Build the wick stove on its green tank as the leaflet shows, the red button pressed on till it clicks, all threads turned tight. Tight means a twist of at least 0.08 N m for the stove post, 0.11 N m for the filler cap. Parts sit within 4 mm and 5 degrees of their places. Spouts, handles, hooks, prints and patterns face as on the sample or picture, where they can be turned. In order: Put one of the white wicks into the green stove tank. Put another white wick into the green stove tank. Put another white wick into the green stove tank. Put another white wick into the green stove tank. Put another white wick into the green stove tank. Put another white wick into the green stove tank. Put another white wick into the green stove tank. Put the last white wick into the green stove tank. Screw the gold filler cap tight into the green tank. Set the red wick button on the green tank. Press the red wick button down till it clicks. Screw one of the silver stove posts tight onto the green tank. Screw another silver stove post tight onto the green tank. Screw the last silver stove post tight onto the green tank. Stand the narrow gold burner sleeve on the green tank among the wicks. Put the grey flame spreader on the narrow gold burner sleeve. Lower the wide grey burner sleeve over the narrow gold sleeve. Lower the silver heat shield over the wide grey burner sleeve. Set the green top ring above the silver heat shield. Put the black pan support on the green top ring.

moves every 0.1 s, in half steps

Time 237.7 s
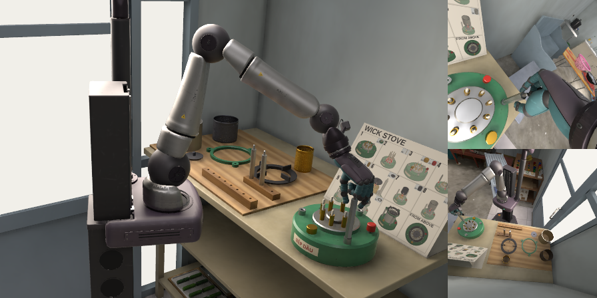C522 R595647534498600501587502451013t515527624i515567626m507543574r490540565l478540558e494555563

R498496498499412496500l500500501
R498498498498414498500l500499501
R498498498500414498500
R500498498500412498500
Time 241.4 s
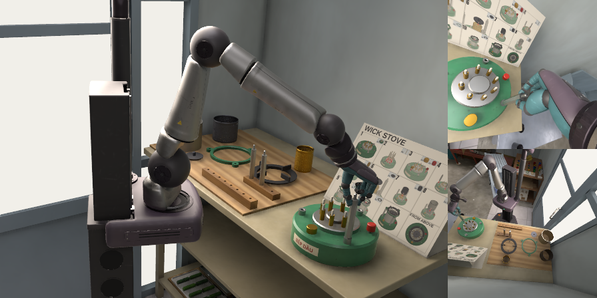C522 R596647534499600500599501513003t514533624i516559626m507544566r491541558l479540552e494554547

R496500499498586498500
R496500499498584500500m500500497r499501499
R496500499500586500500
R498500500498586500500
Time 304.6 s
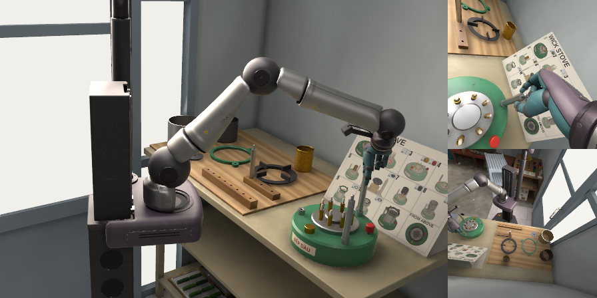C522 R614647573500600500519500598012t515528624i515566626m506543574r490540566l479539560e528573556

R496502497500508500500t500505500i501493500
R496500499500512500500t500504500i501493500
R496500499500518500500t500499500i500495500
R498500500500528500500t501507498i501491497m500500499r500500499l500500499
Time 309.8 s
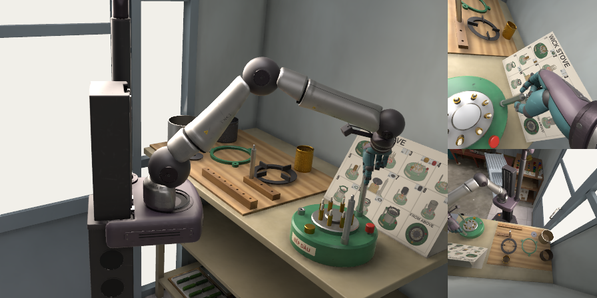C522 R614647573500600500519500598014t515527624i515567625m506544574r490540566l478539560e528573556

R498502498500504500500
R496502497500506500500i500495500
R496500497500510500500t500503500i501495500
R496500497500514500500i501495500
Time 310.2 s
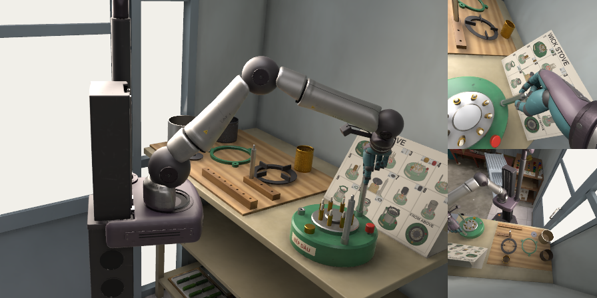C522 R614647573500600500522500598007t515531624i516561625m506543574r490540566l478539560e528572556

R498500498500520500500t500503500i501495500
R498502498500540500500t500501500i500498499
R498502498500574500500t501509497i501490496m500500498r500500499l501500498
R498502498500606500500t502517494i502483493m500500497r500500497e424452546
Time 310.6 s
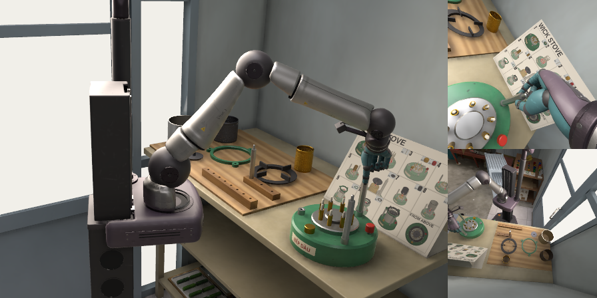C522 R614647573500600500546500589004t515532624i516559625m506544573r490540565l479539559e524569558

R498500498500626500500t502520493i503480492m500500497l501500497
R496500497500632500500m500500497r500500497
R496500497500632500500m500500497r500500497l501500497
R496502497500628498500m500500497e439496612
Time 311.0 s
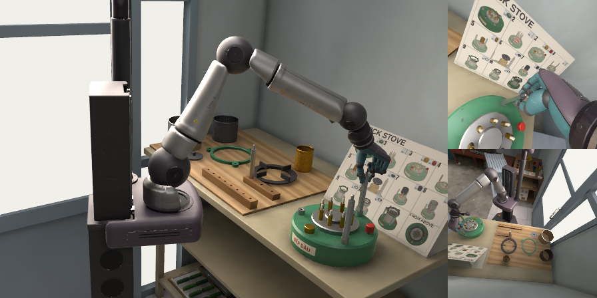C522 R614647573498600500593501537003t514533624i516559625m506544569r490540561l479539556e511562568

R498502498498626498500m500500497r500500497l500500498
R498502498498626498500m500500497r500500497l500500498
R498500498498630500500
R496498497496632499500m500500497r500501498l500501498
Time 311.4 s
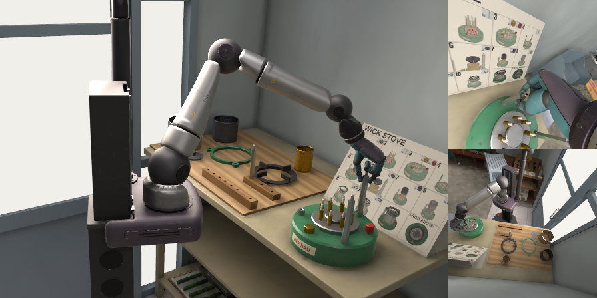C522 R614647572499600502595502469003t515533624i516559625m506544566r491540558l479540553e505568591

R496498497496636499500e520648667
R496498499496638499500
R496498499496640499500m500501498r499501499l500501499
R496500499496640501500
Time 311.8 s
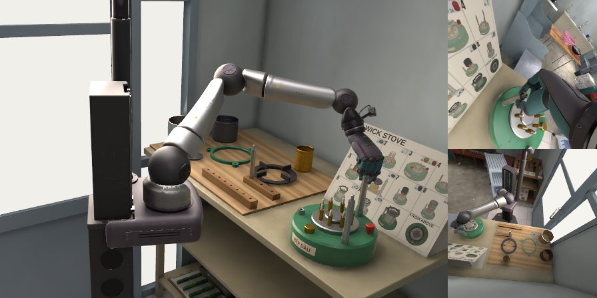C522 R614647572500600502557502418004t515533624i516559625m506544564r490541557l479541552e510590613

R496500499496638501500
R496500499497632504500t503519493r500501499l500501499
R496500499497596504500
R496500497499556504500
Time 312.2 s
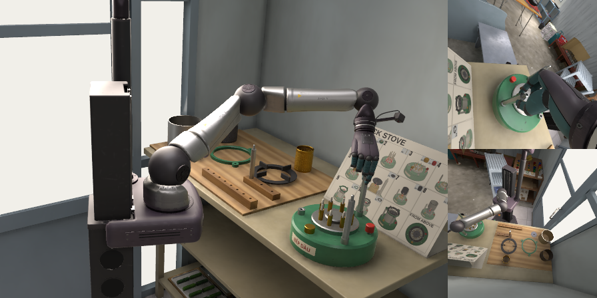C522 R614647572501600500486500401004t514533624i516559625m506545563r490542556l478542551e526604611

R496500497500524502500
R496500497
hold
hold
hold
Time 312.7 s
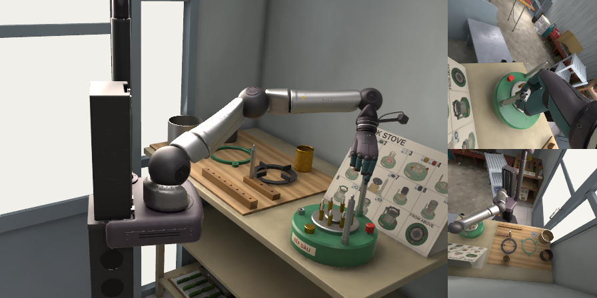C522 R614647572500600500480500402004t515533624i516559625m506545563r490542556l478542551e529606609

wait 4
R499498496500496500500t502510497i502490497
R499498496500490500500t499500500i500499500
R498498498500480500500t500498500i500502500
R498500498500466500500t500496500i499504500e471490523
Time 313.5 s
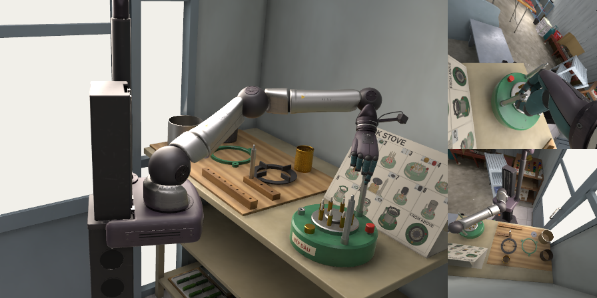C522 R614647572500600500484500401007t514531624i516560625m506545563r490542556l478542551e528605609

R498500500502430500500i499504500
R500500498502392500500i500503500
R500500498500362498500i500503500m500498503r500500503l501498502
R498502498500350498500t500499500m500499504r500499504l500499503e395378483
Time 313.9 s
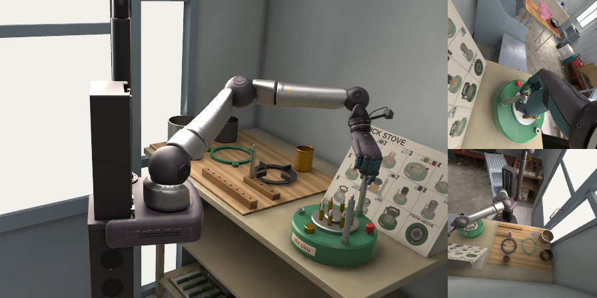C522 R614647572499600502532502405011t514528624i515564625m506545564r490542557l478542551e516597614

R498504498498346498500i500502500m500499508r500497504l501498506
R498504498498348498500r500499505l500499503
R498504500499356496500i500501500
R498500500501364496500m500500502r500500504l500500502
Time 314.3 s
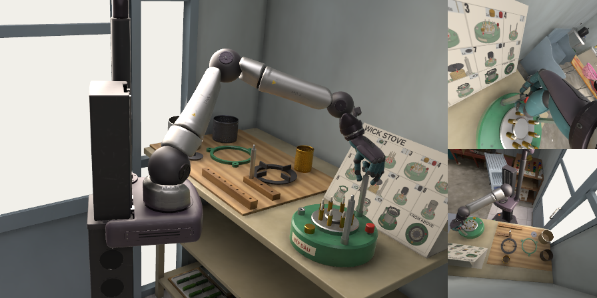C522 R614648572498600501591503459012t514528624i516566625m506543571r490541563l478540556e506574600

R498496502501370494500m500500502r500500502
R500492502501372494500m500500502r500500502e524442329
R500490502501372494500m500500502r500500502l500500502e536474358
R500490502503364495500e558502383
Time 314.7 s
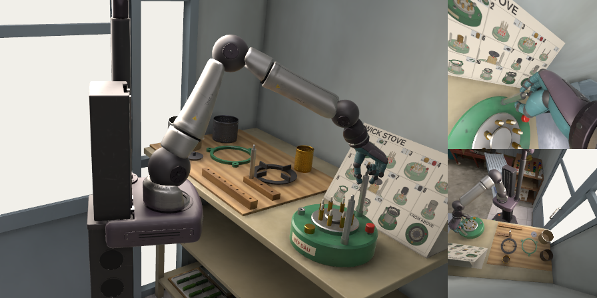C522 R614648572498600499596502527013t514528624i515567625m506543573r490540565l478540558e509563573

R500492502505354497500
R500494502505346497500l501499501
R500496500505348497500
R498498498507384497500
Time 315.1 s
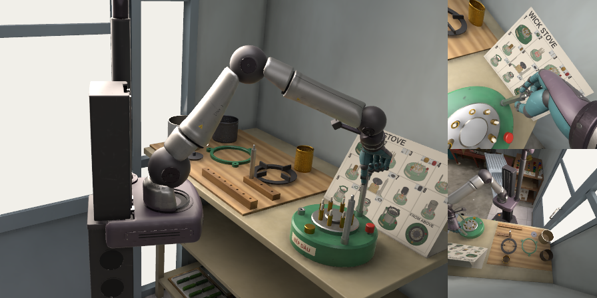C522 R614647573499600498557502582013t514527624i515567625m506543574r490540566l479539560e522568559

R497498495504430499500
R497498495504470501500
R496498497
hold
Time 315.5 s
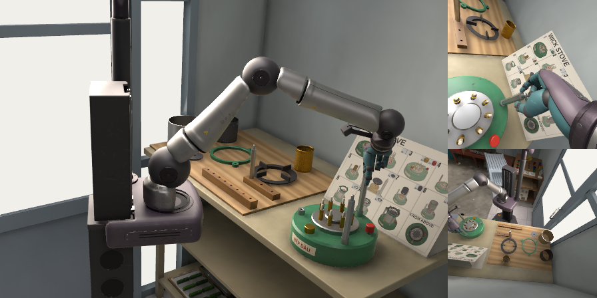C522 R614647573500600500520500598013t514527624i515567625m506543574r490540566l479539560e528573555

hold
R498502500500502500500t501504500i500496500
R496500499500504500500
R496500499500508500500i500496500
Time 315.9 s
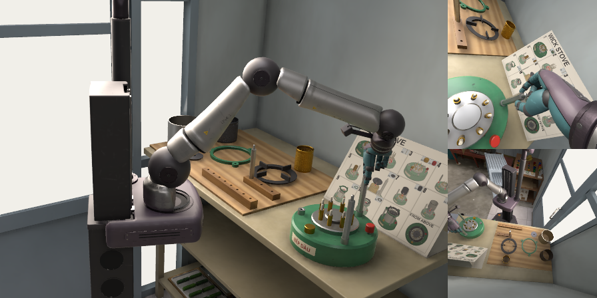C522 R614647573500600500521500598008t515531624i516564625m506543574r490540566l479539560e528573555

R496500499500510500500t500503500i500495500
R498502500500518500500
R498502500500530500500t500503500i500495500
R498502500500560500500i500496499e454466526
